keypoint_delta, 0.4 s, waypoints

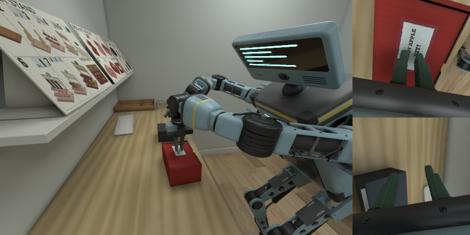R -46 319 827, -67 68 -29, -62 -73 -28, 45. L 7 376 610, -1 100 0, 97 1 23, 13. Base. Camera 478, -1 35 93, 100 1 0

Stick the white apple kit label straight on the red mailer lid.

R500500500501501500501501500 L497508514499501500499500500 B500500500
